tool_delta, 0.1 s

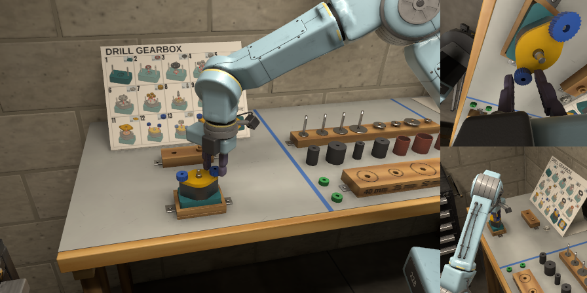R 6 404 602, 1 100 0, -81 0 58, 30. Base. Camera 506, 1 50 87, 100 -1 0

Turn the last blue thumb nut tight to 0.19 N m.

R494501500500500448500 B500500500
